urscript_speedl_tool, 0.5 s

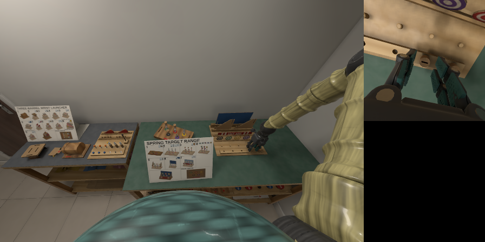R 539 801 506, 0 100 0, 100 0 3, 42. Base. Camera 1665, 0 71 70, 100 0 0

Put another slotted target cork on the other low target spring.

speedl(in_tool([0.002, 0.002, 0.037, 0.00, 0.00, 0.00]), a=5)
rq_move(159)
set_base([0.000, 0.000, 0.000])
